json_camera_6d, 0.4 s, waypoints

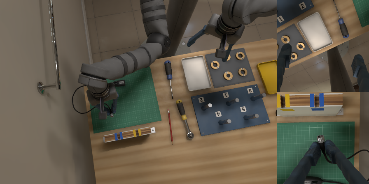R -118 76 798, 7 50 86, -95 31 -10, 9. L 257 -157 709, 0 23 97, -90 -43 10, 124. Camera 953, 0 -23 -97
{"right": {"position": [-0.118, 0.076, 0.798], "rotation": [0.318, 0.808, -0.496, -0.945, 0.311, -0.100], "gripper": 0.009}, "left": {"position": [0.257, -0.157, 0.709], "rotation": [-0.440, 0.874, -0.205, -0.898, -0.428, 0.104], "gripper": 0.124}}

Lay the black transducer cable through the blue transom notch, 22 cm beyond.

{"right": {"position": [-0.065, 0.243, 0.794], "rotation": [0.301, 0.789, -0.536, -0.953, 0.270, -0.138], "gripper": 0.000}, "left": {"position": [0.257, -0.157, 0.709], "rotation": [-0.440, 0.874, -0.205, -0.898, -0.427, 0.104], "gripper": 0.124}}
